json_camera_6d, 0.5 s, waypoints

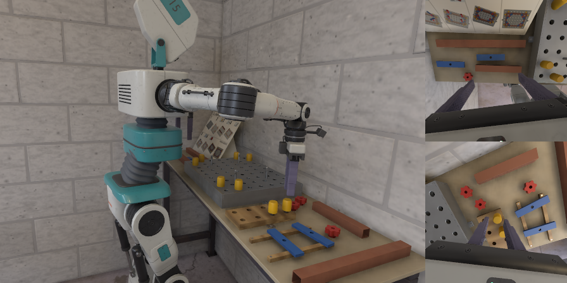R 257 159 904, -4 98 20, -12 20 -97, 43. L -163 -33 1516, -4 98 19, 54 18 -82, 128. Base. Camera 424, 3 -98 -19
{"right": {"position": [0.257, 0.159, 0.904], "rotation": [0.993, 0.061, -0.106, -0.116, 0.197, -0.974], "gripper": 0.043}, "left": {"position": [-0.163, -0.033, 1.516], "rotation": [0.838, -0.073, 0.540, 0.544, 0.183, -0.819], "gripper": 0.128}, "base": [0.000, 0.000, 0.000]}

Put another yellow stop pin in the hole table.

{"right": {"position": [0.251, 0.212, 0.910], "rotation": [0.993, 0.054, -0.108, -0.117, 0.188, -0.975], "gripper": 0.043}, "left": {"position": [-0.163, -0.033, 1.516], "rotation": [0.838, -0.073, 0.540, 0.544, 0.184, -0.819], "gripper": 0.128}, "base": [0.000, 0.000, 0.000]}
